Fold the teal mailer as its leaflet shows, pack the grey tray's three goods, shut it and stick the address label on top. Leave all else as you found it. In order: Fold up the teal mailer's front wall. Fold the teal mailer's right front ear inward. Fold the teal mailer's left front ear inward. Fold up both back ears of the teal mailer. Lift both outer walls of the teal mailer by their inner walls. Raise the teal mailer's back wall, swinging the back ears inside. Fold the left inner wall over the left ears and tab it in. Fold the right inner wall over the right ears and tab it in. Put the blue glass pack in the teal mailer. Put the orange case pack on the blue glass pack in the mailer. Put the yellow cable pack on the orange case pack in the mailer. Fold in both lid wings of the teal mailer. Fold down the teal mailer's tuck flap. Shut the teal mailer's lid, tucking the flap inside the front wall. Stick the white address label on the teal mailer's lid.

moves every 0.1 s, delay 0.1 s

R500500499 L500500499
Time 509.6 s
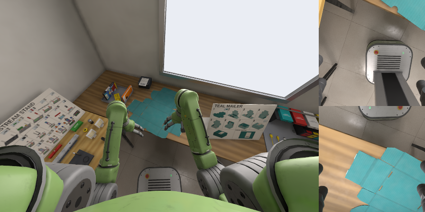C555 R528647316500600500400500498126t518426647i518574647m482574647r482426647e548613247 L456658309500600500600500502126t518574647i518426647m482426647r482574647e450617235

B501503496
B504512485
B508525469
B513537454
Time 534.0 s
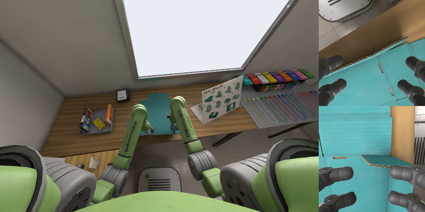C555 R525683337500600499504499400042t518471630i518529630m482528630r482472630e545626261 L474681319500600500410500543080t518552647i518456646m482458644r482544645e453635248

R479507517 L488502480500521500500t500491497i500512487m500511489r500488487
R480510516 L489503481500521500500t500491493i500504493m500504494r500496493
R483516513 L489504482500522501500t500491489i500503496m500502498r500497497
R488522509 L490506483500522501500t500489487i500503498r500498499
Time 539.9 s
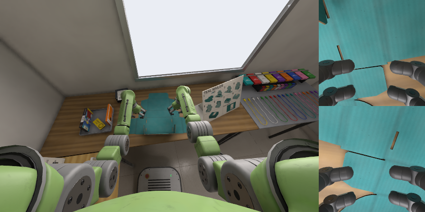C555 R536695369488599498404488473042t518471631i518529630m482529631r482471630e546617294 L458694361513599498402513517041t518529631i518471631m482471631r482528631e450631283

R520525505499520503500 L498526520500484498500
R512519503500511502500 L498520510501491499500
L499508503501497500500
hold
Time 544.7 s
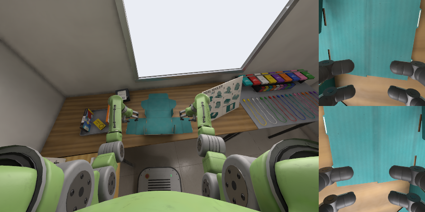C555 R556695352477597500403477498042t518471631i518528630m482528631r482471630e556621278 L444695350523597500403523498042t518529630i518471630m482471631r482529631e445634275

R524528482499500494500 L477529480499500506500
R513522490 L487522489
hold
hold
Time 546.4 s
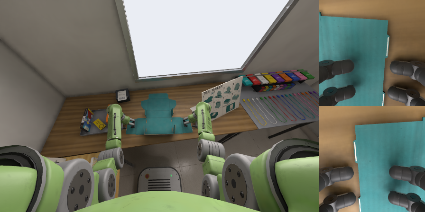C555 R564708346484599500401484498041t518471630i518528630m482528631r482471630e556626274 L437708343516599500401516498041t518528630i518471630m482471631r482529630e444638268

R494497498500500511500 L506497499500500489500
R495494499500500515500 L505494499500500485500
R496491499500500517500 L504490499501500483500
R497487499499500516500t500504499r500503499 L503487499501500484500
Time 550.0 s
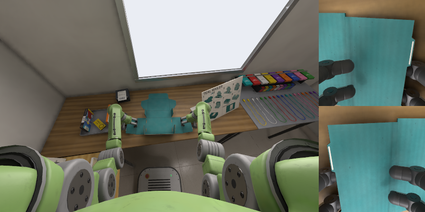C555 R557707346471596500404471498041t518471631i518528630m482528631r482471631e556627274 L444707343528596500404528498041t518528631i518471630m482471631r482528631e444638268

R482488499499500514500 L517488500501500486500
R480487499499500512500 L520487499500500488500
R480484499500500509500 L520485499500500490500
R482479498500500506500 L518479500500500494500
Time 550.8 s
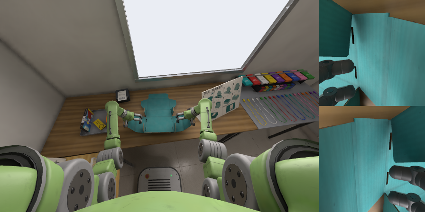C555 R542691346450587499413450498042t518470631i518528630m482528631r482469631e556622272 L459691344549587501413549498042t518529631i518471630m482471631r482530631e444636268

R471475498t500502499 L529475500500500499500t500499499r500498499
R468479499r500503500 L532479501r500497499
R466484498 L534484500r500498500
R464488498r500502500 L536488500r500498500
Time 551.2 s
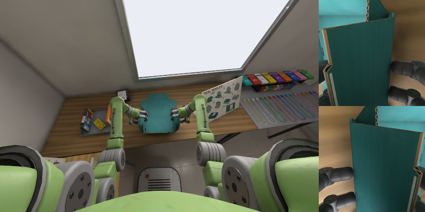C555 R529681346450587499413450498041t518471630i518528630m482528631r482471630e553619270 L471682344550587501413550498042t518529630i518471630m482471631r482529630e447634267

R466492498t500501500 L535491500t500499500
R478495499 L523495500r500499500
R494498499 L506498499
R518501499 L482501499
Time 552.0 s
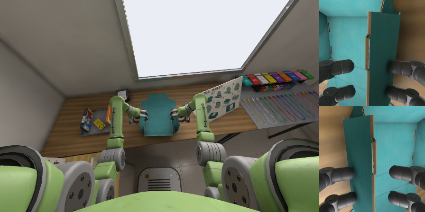C555 R533681346450587499413450498040t518472630i518528630m482528631r482472630e553618270 L468681344549587501413549498040t518527631i518471630m482471631r482528630e448634267

R544506500500500493500 L456506498500500507500t500501500e491501505
R534486500501500491500 L466486498500500509500e494498505
R521468500501500489500 L477469501500500510500t500501500
R496467499501500485500 L493472516500500510500
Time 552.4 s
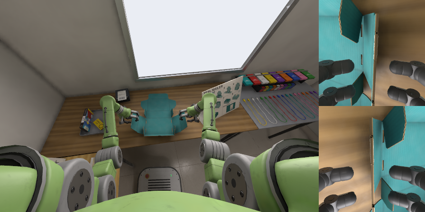C555 R548681346457590499410457498041t518471630i518528630m482528631r482472630e556618271 L453681343543590501410543498041t518528631i518471630m482471631r482529630e444633268

R471480497500500482500 L506488531499500509500
R454492499500500481500 L511497542499500508500
R448499500500500482500 L512500544500500508500
R446508499500500486500 L513501544501500508500
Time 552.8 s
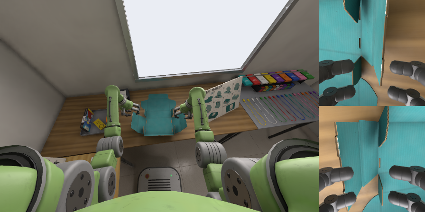C555 R538673346482598500402482498041t518471630i518528630m482528631r482472630e550615269 L453675357530595500405530498041t518528631i518471630m482471631r482529630e444628280

R446515498500500490500 L515502541502500509500
R448522496500500493500 L518509536504499510500
R452527495501500494500 L523517529506499512500
R466538493501500496500 L525524522508499513500
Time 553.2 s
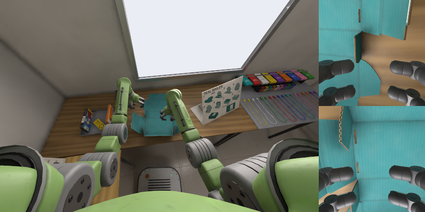C555 R519678345496600500400496498041t518471630i518528630m482528631r482472630e542615271 L458677371520598501402520498041t518528631i518471630m482471631r482529630e449622293

R481548492 L525527517509499513500
R491554491 L521531512508499510500
R495552492 L517531508506500507500
R498543494 L512531504504500504500
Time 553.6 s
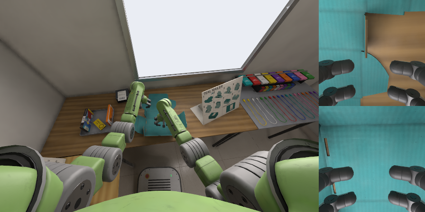C555 R508699342501600500400501498041t518471630i518528630m482528631r482472630e537621272 L468690380502599512400502498041t518528631i518471630m482471631r482529630e457623296

R500531497 L507530501
R501517498 L503520499
hold
Rt500500501 L500500499
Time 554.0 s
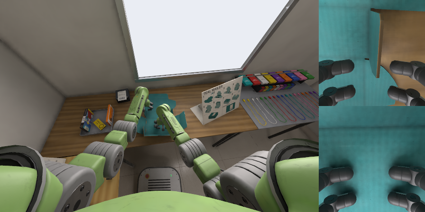C555 R508709342500600501400500498041t518471630i518528629m482528630r482472630e536625274 L470699382499599514400500498041t518528631i518471630m482471631r482529630e459623298

Ri500501502
Rm500502502r500499502 Lt500497500i500503500m500503500r500498500
Rt500500502i500502503 Lt500495500i500505500m500505500r500495500
L500500499m500505500
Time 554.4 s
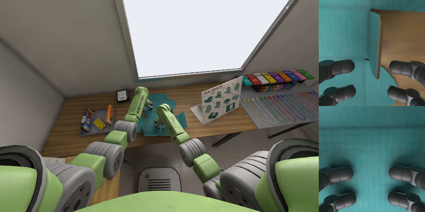C555 R508709343500600501400500498041t518471630i518528629m482528630r482472630e536625274 L470699382500599514400500498038t518527630i518472630m482473630r482528630e459624298

Lt500497500i500505500m500505500r500495500
Ri500503503m500503502 Li500505500m500505500r500495500
Rr500498502 Lt500498500i500505500m500505500r500495500
Lt500497500i500505500m500505500r500496500
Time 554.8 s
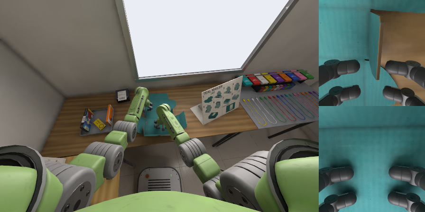C555 R508709343500600501400500498040t518472630i518528630m482528630r482472630e536625274 L470700382500599514400500498028t518523631i518479630m482479630r482521630e459624298

Lt500497500i500505500m500505500r500496500
Lt500496500i500505500m500505500r500496500
Rm500504502 Lt500496500i500505500m500505500r500496500
Ri500504503r500497502 Lt500496500i500505500m500505500r500496500
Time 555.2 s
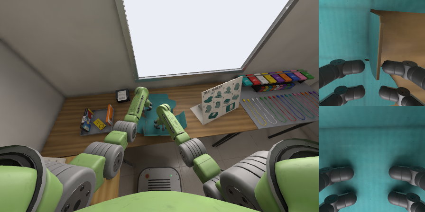C555 R508709343500600501400500498040t518472630i518528630m482528630r482472630e536625274 L470699382500599514400500498018t518519631i518484630m482485630r482517630e459624298

Lt500496500i500505500m500505500r500496500
Rt500499502 Lt500496500i500505500m500505500r500496500
R501508497 Lt500496500i500505500m500505500r500496500
Lt500496500i500505500m500505500r500496500
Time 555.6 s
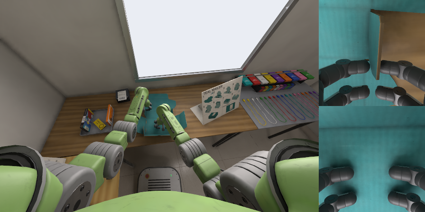C555 R508709343500600501400500498040t518472630i518528630m482528630r482472630e536625274 L470699382500599514400500498007t518514631i518490630m482491631r482512630e459624298

Ri500505504m500504503 Lt500496500i500505500m500505500r500496500
Rr500496503 Lt500495500m500503500r500495500
Rm500505503 Lt500500499i500500499
Rr500496502 Lt500498498i500504497m500504497r500497498
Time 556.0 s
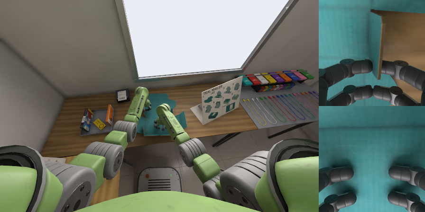C555 R507709343500600501400500498040t518471631i518528630m482528631r482472631e536625274 L470699382500599514400500498000t518510631i518494631m482495631r482508631e459624298

Ri500506503m500505502 Lt500494495i500511493m500511493r500491494
Lt500489493i500517489m500516488r500485489
Lt500488492i500518487m500517487r500484488
Ri500507503m500506502 Lm500517488r500483489
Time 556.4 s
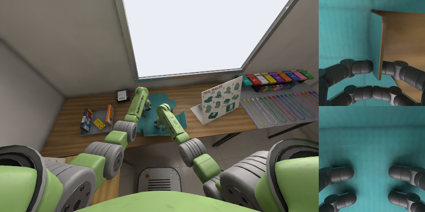C555 R507708343500600501400500498040t518471631i518528630m482528631r482472631e536625274 L470700382500599514400500498000t518509630i518494630m482496630r482507630e459624298

Lt500489493
Rr500495502 Li500519488
L498499499
Ri500507503
L498500499
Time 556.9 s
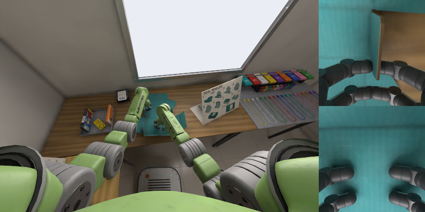C555 R507708343500600501400500498040t518472631i518528630m482529631r482472631e536625274 L470699382500599514400500498000t518509630i518494631m482496630r482507629e459624298

Rt500498501
Ri500508503m500504502 L498500499
hold
Rr500495502 L498500498
hold
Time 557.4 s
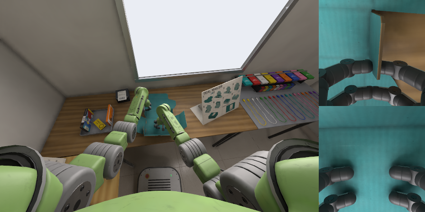C555 R507709343500600501400500498041t518472631i518528630m482529631r482471631e536625274 L470699382500599514400500498000t518509631i518494631m482496630r482507629e459624297

hold
L498500497500501500500
L499493490505501501500i500519486
L499485482511501501500
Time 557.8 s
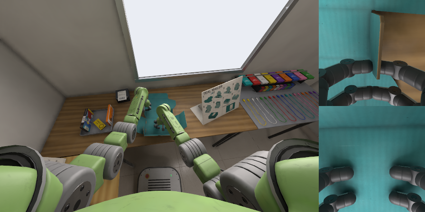C555 R507708343499600501400499498043t518471631i518530630m482530631r482471630e536625274 L470699381500599515400501498000t518509630i518494631m482496630r482507629e458625297

Rm500503502 L501482475515500501500
Rm500502502 L502483472515500501500
Ri500503504m500501502 L503487471515500501500
Rr500498502 L504492470515500500500
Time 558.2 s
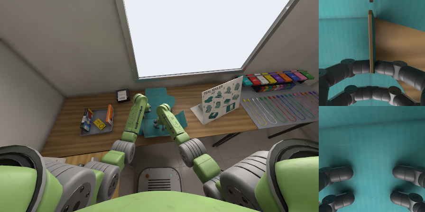C555 R507708343499600501400499498046t518471631i518532631m482531631r482469631e537625274 L470692372499594535400500498000t518509631i518495631m482496630r482507629e457636277

Ri500502504m500500502 L504498469515500500500
R504509497499500499500i500501503m500500501r500499501 L504505468515501500500
Rr500500502 L504512468515501501500
R504506497i500500503m500499501 L504516469514500501500
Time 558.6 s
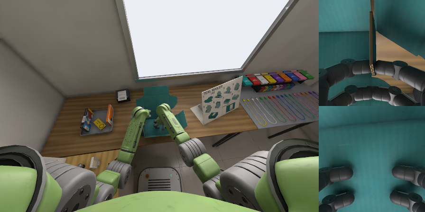C555 R507708343499600501400499498046t518470631i518532631m482531631r482469631e537625275 L471690361499583555400500498000t518509630i518495631m482496630r482507629e454642255

R505488497499500496500i500499503 L503514480509500500500
R505468497499500494500t500501499m500498500r500500501 L502511492504501500500
R504450500501500493500i500498499r500502499
R509450499500501492500i500497497m500499498r500502498
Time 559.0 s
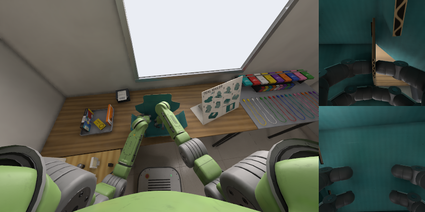C555 R508700342504600500400504498045t518471631i518531634m482530632r482469633e536623273 L472692355499576565400500498000t518509630i518495630m482496630r482507629e450644241

R523463500500501489500m500499499
R539478501500500487500
R550491502499500486500
R549496502499500487500
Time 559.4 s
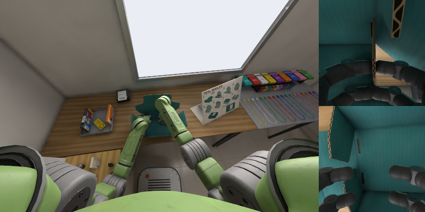C555 R520687342519598501402519498041t518471630i518528631m482529631r482471631e537618272 L472692355499576565400500498000t518509630i518495630m482496630r482507629e450644241

R533499501500500491500
hold
hold
hold
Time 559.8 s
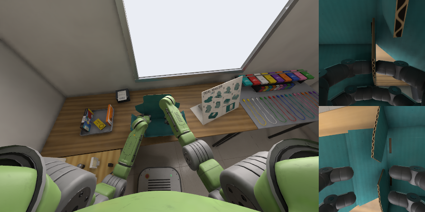C555 R531686343529596501404529498041t518471630i518528631m482528631r482471631e539619270 L471692355499576565400500498000t518509630i518495630m482496630r482507629e450644241

R500500500
hold
R500504500500499499500t500505500i500495500m500495500r500505500
R498512500500496497500 L501507498
R497519500500495494500t500504500r500505500
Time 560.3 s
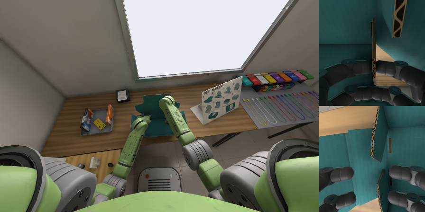C555 R531687343530595501405530498039t518472631i518528631m482527631r482472631e539619271 L471692355499576565400500498000t518509630i518495630m482496630r482507629e450644241

R497521500500497494500t500499499i500498499r500501499 L501508497
R498519500501499495500t500502498i500493497m500493497r500507497 L501508497
R499514500t500501500i500499500m500499500r500501500 L501509496
R500509499t500502500i500495499m500495498r500505499
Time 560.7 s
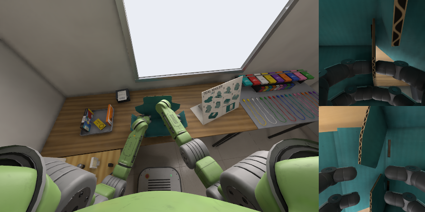C555 R530695343537593502407537494031t518476630i518522630m482522630r482477630e537621272 L472693354499576565400500498000t518509630i518495630m482496630r482507629e450644240

R500505499t500500501i500503501m500503501r500498501
Rt500500501r500498501
Ri500503501
hold
